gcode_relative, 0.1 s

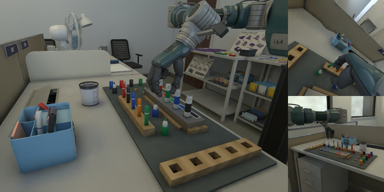R 592 -10 139, -1 0 -100, 100 -10 -1, 28, tips 15 25 124, 24 69 125, 6 69 125, -10 40 65, -21 39 59. Base. Camera 840 393 304, -38 -85 -36, -92 40 3

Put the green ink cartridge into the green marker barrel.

G91 G1 X13.0 Y-1.3 Z-4.3 A0.0 B0.1 C1.6 S29.0
